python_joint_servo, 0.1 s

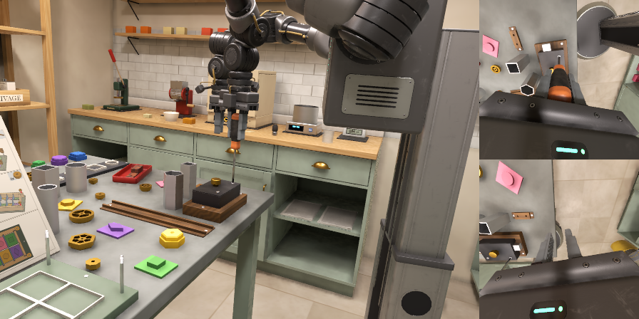R joints 108 45 -121 114 -69 4 -24, 470 -330 183, 0 0 -100, 0 -100 0, 24. L joints 116 -21 -114 103 -53 17 -88, 358 -103 213, 0 0 -100, -85 53 0, 29. Torso joints 875. Base. Camera 149 869 388, 19 -95 -24, -97 -21 7
right.servo_j([1.878, 0.793, -2.111, 1.997, -1.196, 0.067, -0.412])
right.gripper.move(0.024)
left.servo_j([2.027, -0.358, -1.982, 1.797, -0.921, 0.298, -1.543])
left.gripper.move(0.029)
torso.move(0.875)
base.move(0.000, 0.000, 0.000)

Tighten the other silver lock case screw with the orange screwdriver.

right.servo_j([1.878, 0.793, -2.110, 1.993, -1.196, 0.070, -0.416])
left.servo_j([2.024, -0.364, -1.997, 1.795, -0.908, 0.292, -1.610])
left.gripper.move(0.000)
